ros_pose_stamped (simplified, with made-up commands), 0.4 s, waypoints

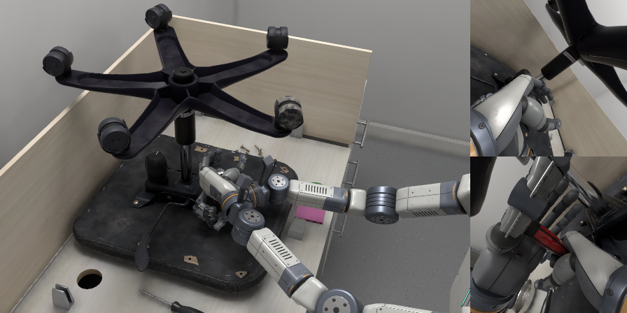R 671 -23 144, 18 98 0, 98 -18 0, 20, tips 15 -2 124, 20 31 83, 6 34 82, -9 30 78, -20 32 73. L 658 -155 232, 7 -100 0, -100 -7 -1, 39, tips 15 -7 124, 22 -61 121, 4 -61 118, -13 -62 117, -29 -62 111. Camera 344 779 1033, 23 -74 -63, -95 -32 3
right_pose: {position: {x: 0.6709, y: -0.0232, z: 0.1438}, orientation: {x: -0.542, y: -0.451, z: -0.543, w: 0.455}}
right_gripper: {position: 0.0200}
right_thumb: {thumb_x: 0.0150, thumb_y: -0.0024, thumb_z: 0.1243}
right_index: {index_x: 0.0196, index_y: 0.0314, index_z: 0.0830}
right_middle: {middle_x: 0.0059, middle_y: 0.0337, middle_z: 0.0824}
right_ring: {ring_x: -0.0089, ring_y: 0.0301, ring_z: 0.0778}
right_little: {little_x: -0.0196, little_y: 0.0319, little_z: 0.0725}
left_pose: {position: {x: 0.6579, y: -0.1548, z: 0.2317}, orientation: {x: 0.514, y: -0.484, z: 0.519, w: 0.482}}
left_gripper: {position: 0.0391}
left_thumb: {thumb_x: 0.0152, thumb_y: -0.0070, thumb_z: 0.1243}
left_index: {index_x: 0.0224, index_y: -0.0609, index_z: 0.1208}
left_middle: {middle_x: 0.0043, middle_y: -0.0614, middle_z: 0.1181}
left_ring: {ring_x: -0.0133, ring_y: -0.0622, ring_z: 0.1174}
left_little: {little_x: -0.0288, little_y: -0.0621, little_z: 0.1112}

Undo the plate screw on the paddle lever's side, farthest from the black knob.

right_pose: {position: {x: 0.6709, y: -0.0231, z: 0.1438}, orientation: {x: -0.542, y: -0.451, z: -0.543, w: 0.455}}
right_gripper: {position: 0.0198}
right_thumb: {thumb_x: 0.0149, thumb_y: -0.0019, thumb_z: 0.1241}
right_index: {index_x: 0.0196, index_y: 0.0315, index_z: 0.0832}
right_middle: {middle_x: 0.0059, middle_y: 0.0337, middle_z: 0.0825}
right_ring: {ring_x: -0.0090, ring_y: 0.0301, ring_z: 0.0779}
right_little: {little_x: -0.0188, little_y: 0.0319, little_z: 0.0721}
left_pose: {position: {x: 0.6581, y: -0.1548, z: 0.2317}, orientation: {x: 0.514, y: -0.484, z: 0.519, w: 0.482}}
left_gripper: {position: 0.0239}
left_thumb: {thumb_x: 0.0152, thumb_y: -0.0072, thumb_z: 0.1243}
left_index: {index_x: 0.0208, index_y: -0.0430, index_z: 0.1112}
left_middle: {middle_x: 0.0055, middle_y: -0.0452, middle_z: 0.1067}
left_ring: {ring_x: -0.0106, ring_y: -0.0442, ring_z: 0.1078}
left_little: {little_x: -0.0221, little_y: -0.0458, little_z: 0.1050}
